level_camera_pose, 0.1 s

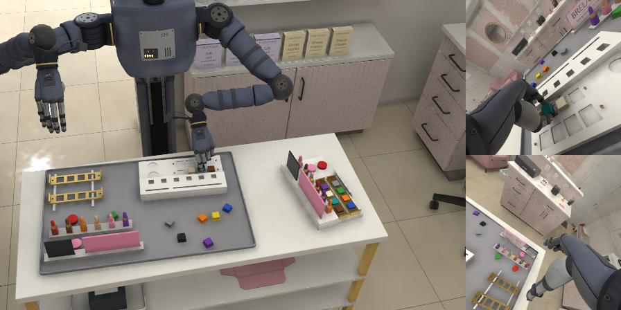R -445 1058 1194, 0 100 0, 22 0 -98, 96, tips 15 -12 123, 21 106 124, 4 106 125, -13 107 122, -28 104 102. L -45 1418 1353, 14 97 -20, -16 22 96, 10, tips 15 -28 124, 16 -62 126, 7 -45 63, -10 -42 56, -22 -42 51. Base. Camera 1468, 3 71 70, 100 -5 0
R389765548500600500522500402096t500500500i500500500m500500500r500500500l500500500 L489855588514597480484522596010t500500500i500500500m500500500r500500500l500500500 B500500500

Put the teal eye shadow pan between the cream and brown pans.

L489855588515597479484523596000t501487496i502513496
